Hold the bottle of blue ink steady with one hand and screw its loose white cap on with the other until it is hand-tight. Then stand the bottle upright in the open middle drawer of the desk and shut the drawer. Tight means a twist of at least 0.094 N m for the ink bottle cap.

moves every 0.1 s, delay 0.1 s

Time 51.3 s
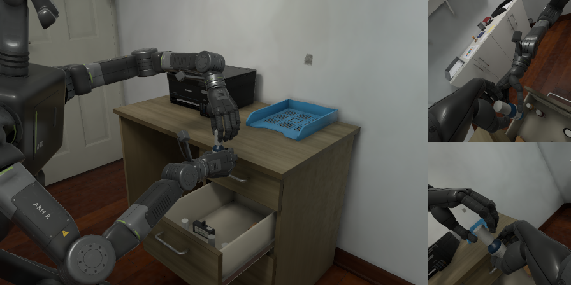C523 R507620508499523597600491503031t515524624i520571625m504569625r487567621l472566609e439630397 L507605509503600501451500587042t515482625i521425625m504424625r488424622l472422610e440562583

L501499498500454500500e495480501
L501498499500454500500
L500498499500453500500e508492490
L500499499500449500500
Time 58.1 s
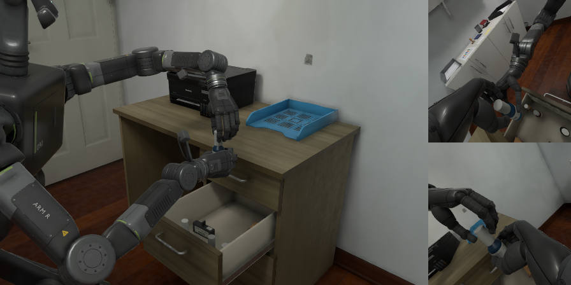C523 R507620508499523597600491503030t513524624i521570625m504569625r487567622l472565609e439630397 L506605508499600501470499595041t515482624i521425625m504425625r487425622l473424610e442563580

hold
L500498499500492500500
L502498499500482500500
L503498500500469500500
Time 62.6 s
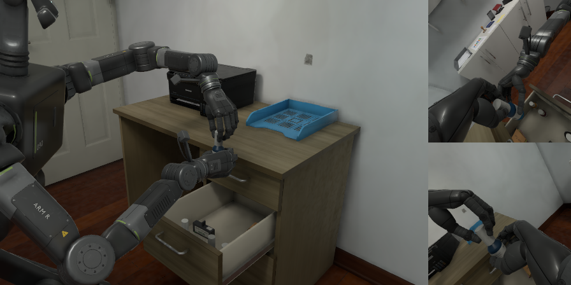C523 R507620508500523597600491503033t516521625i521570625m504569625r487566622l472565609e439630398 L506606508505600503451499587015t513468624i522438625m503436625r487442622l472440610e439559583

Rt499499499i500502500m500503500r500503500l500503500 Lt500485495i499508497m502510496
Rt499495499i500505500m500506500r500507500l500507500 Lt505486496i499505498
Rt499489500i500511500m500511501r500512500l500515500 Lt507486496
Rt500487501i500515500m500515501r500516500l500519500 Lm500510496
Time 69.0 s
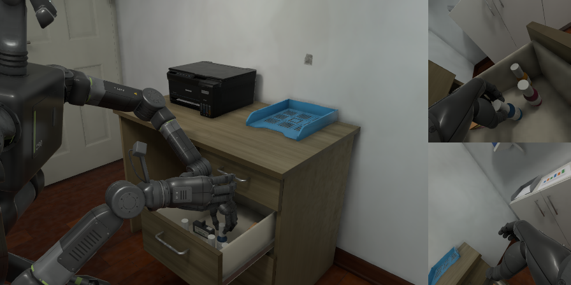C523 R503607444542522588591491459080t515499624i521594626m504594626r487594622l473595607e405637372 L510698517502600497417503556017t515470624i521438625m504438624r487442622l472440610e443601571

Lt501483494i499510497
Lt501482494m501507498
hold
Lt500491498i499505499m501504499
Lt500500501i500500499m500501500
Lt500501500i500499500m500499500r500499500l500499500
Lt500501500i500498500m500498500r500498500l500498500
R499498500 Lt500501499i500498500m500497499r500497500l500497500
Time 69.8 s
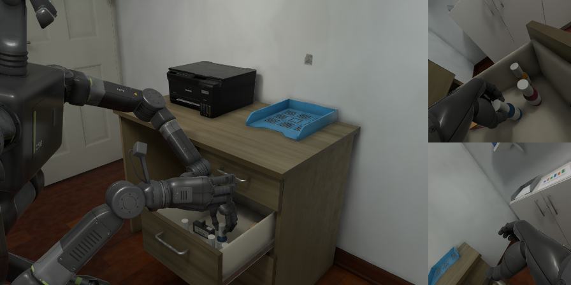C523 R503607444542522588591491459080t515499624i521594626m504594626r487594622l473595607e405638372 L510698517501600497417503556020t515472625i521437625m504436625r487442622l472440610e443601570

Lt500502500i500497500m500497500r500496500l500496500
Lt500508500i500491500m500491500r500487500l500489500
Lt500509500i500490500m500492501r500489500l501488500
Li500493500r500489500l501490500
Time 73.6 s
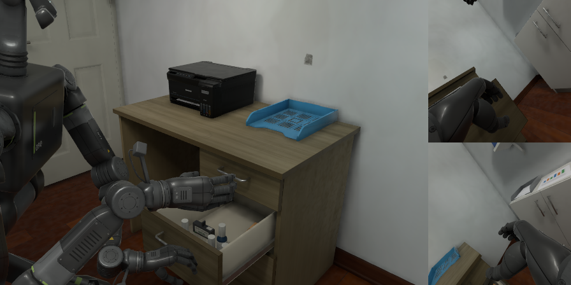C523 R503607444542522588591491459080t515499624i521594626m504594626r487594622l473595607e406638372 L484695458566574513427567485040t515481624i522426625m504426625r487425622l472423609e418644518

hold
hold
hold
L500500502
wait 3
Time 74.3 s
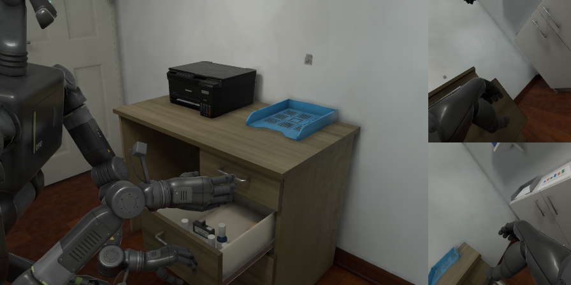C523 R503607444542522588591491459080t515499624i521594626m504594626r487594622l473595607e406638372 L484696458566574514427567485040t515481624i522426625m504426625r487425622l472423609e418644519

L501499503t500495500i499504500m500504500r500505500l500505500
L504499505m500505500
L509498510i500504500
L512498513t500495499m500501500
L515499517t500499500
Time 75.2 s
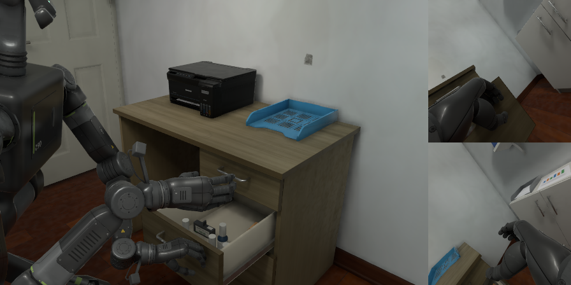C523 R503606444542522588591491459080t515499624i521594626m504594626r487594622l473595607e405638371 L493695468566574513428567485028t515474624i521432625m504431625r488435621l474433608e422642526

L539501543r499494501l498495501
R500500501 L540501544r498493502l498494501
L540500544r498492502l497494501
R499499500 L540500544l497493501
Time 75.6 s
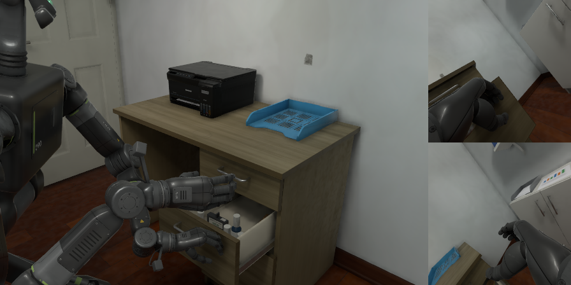C523 R503607444542522588591491459080t515499624i521594626m504594626r487594622l473595607e405638371 L507695483566574514428567485029t515475624i521431625m504431625r488433621l474431609e427639535

L540499544r498493501e515486520
L539499544r499493501l497493500e515485518
R500499501 L540499545r499493501
L539498544l497493500
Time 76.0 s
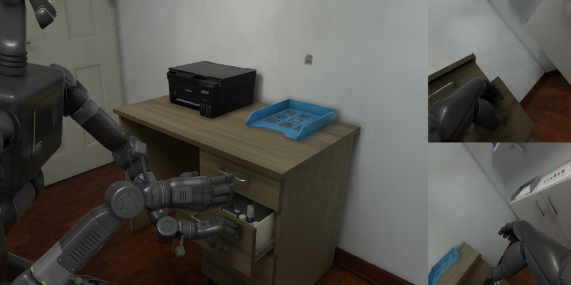C523 R503607444542522588591491459080t515499624i521594626m504594626r487594622l473595607e405638371 L521696498566574514428567485029t515475624i521431625m504431625r487431622l473429609e432634540

R500499501 L538498543
L534498538
L530497534l496494500
L523497526
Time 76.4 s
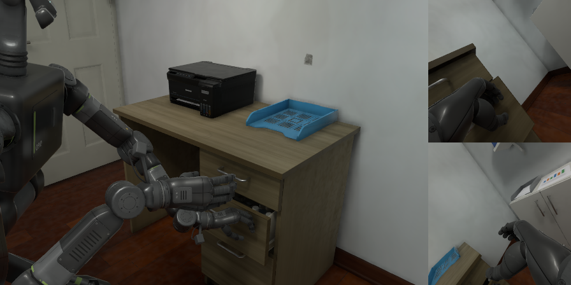C523 R503607444542522588591491459080t515499624i521594626m504594626r487594622l473595607e405638371 L533696511566574514427567485029t515475624i521431625m504431625r487430622l473428609e435631542

L518497521r499495500
L514497518
L513497517
L513497516
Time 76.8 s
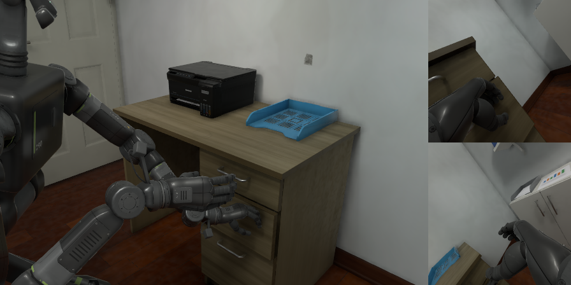C523 R503607444542522588591491459080t515499624i521594626m504594626r487594622l473595607e405638371 L539696516566574514427567485029t515476624i521431625m504431625r487430621l473428609e437629541

L513497516
L511497514
L508497511r500495501
hold
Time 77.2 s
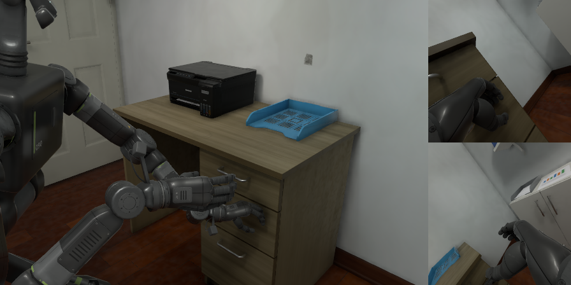C523 R503607444542522588591491459080t515499624i521594626m504594626r487594622l473595607e405638371 L541696519566574514427567485029t515476624i521431625m504431625r487431621l473429609e438629539

Ll496493500
hold
hold
L500496503t500507500i500494500m500493500r499487501l496487499
L494495496t500512500i500488500m500488500r499485501l496482499
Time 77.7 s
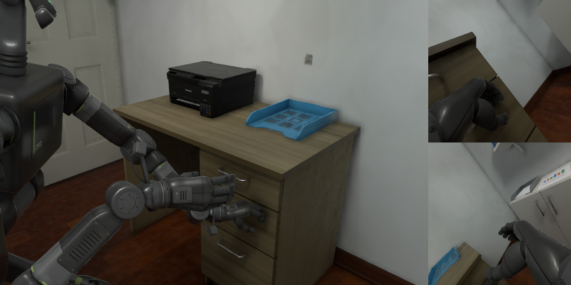C523 R503607444542522588591491459080t515499624i521594626m504594626r487594622l473595607e405638371 L541696519566574514428567485032t515477624i521429625m504430625r488429622l473428609e438629539

L483492484t500514500i500486500m500486500r499477499l495475497e496500516
L472490472i500491500r500481498l497480496e493502516
L465490464r500496499l501492498e491505512
L466491464r501506500l503506502
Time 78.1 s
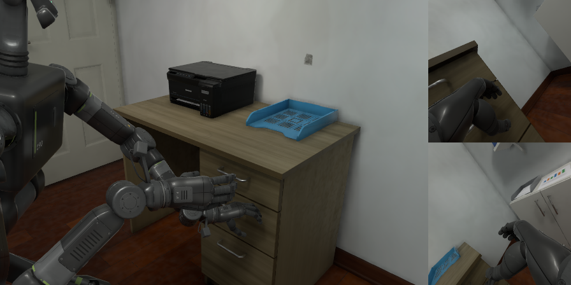C523 R503607444542522588591491459080t515499624i521594626m504594626r487594622l473595607e405638372 L532693510566574514428567485059t515490624i521416625m504416625r487407621l470403606e435630545

R499499500 L473493472l502508503
L482494480r500505501l501508502
L491497491
Lr500501500
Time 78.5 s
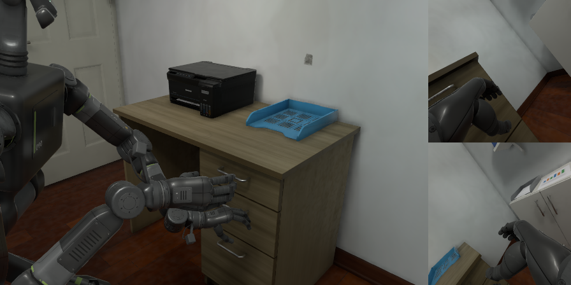C523 R503607444542522588591491459080t515499624i521594626m504594626r487594622l473595607e405638371 L524691501566574514427567485060t515491624i521416625m504416625r487415622l473413609e433632545

hold
hold
hold
hold
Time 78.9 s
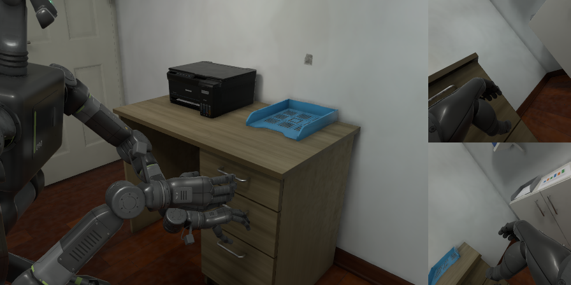C523 R503607444542522588591491459080t515499624i521594626m504594626r487594622l473595607e405638371 L524691501566574514427567485060t515491624i521416625m504416625r488415621l473413609e433632545

hold
hold
hold
hold
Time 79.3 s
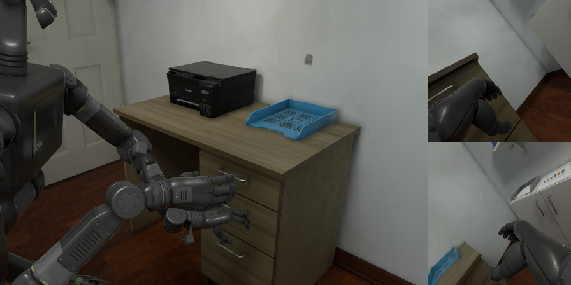C523 R503607444542522588591491459080t515499624i521594626m504594626r487594622l473595607e405638371 L524691501566574514427567485060t515491624i521416625m504416625r488415621l473413609e433632545

hold
L499499500
done
